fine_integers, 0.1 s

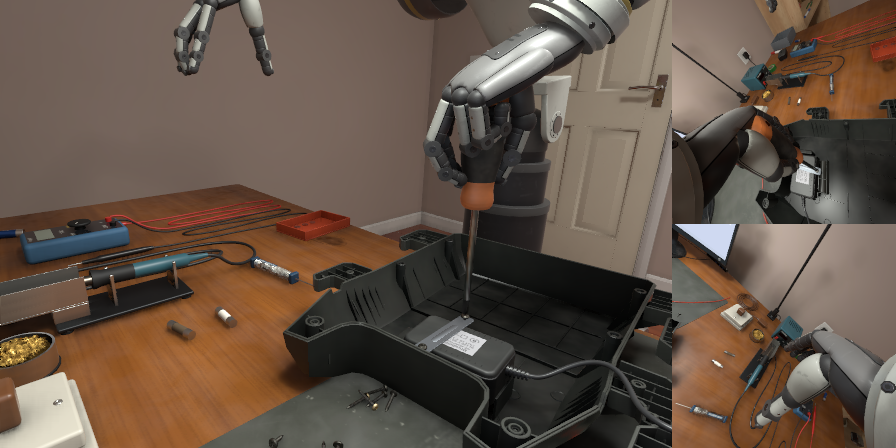R 590 -70 279, 0 0 -100, 100 0 0, 81, tips 13 -10 103, 18 89 104, 3 90 105, -11 90 102, -24 88 86. L 522 233 188, -12 -6 -99, -73 68 5, 19, tips 12 -23 104, 20 -54 104, 5 -56 103, -9 -36 47, -18 -35 43. Camera 836 427 254, -61 -73 -30, -77 63 1
59042,-6999,27916,-22228,-22189,-25,8060,1252,-1035,10329,1776,8898,10427,330,8962,10528,-1055,8990,10218,-2368,8784,8577,52226,23291,18787,12060,-27531,14,1943,1230,-2251,10378,2022,-5351,10414,549,-5557,10306,-885,-3591,4674,-1838,-3530,4304

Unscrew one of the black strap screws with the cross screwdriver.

59363,-6864,27919,-22227,-22189,2,8060,1252,-1034,10329,1776,8898,10428,330,8961,10529,-1056,8989,10218,-2368,8783,8577,51838,23602,16291,16142,-25166,210,465,1522,-4408,9684,1834,-4710,10292,501,-4890,10092,-901,-3609,4637,-1805,-3531,4317
